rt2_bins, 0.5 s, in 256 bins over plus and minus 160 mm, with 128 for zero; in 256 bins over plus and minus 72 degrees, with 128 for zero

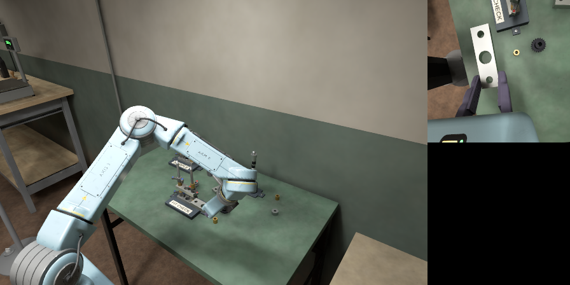R 525 -106 135, 3 57 -82, 100 -4 1, 30. Base. Camera -26 -592 767, 67 58 -47, 63 -77 -5

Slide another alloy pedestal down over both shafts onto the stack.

0 159 204 185 128 129 130 252 128 128 128
